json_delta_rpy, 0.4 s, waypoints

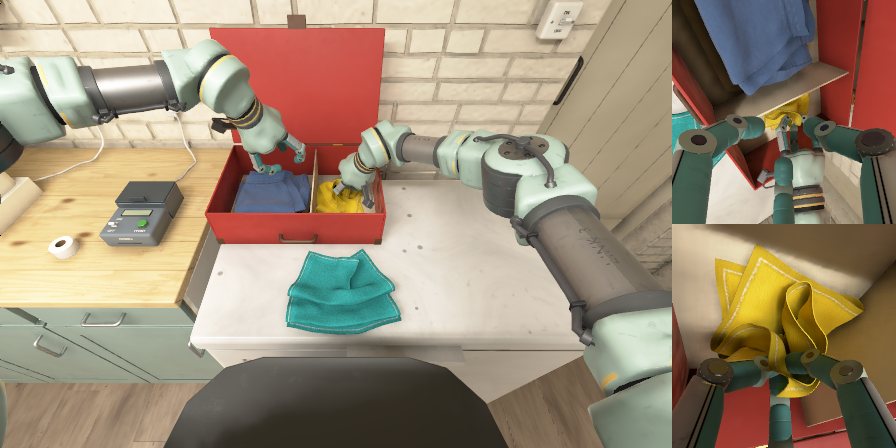R 724 -20 65, 42 31 -85, 11 91 39, 0, tips 0 -8 142, 7 5 144, -8 -1 143. L 639 113 224, 42 -26 -87, 89 31 34, 40, tips 0 28 147, 24 -14 147, -24 -14 147. Base. Head 0 48. Camera 107 1 601, 66 0 -75, 0 -100 0

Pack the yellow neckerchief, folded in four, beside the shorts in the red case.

{"right": {"position": {"x": -8.3, "y": -16.0, "z": -3.0}, "rotation": {"roll": -14.9, "pitch": -1.2, "yaw": 9.1}, "grip": 0.13, "thumb": {"thumb_x": 0.0, "thumb_y": 15.5, "thumb_z": -10.4}, "index": {"index_x": -25.2, "index_y": -15.4, "index_z": -21.4}, "middle": {"middle_x": 25.2, "middle_y": -10.2, "middle_z": -19.8}}, "left": {"position": {"x": 0.0, "y": 0.1, "z": 0.0}, "thumb": {"thumb_x": 0.0, "thumb_y": -0.5, "thumb_z": 0.0}, "index": {"index_x": 0.5, "index_y": -0.6, "index_z": 0.1}, "middle": {"middle_x": -0.1, "middle_y": -0.1, "middle_z": 0.0}}, "base": {"forward": 0.1, "left": -0.2, "turn_left": 0.0}}
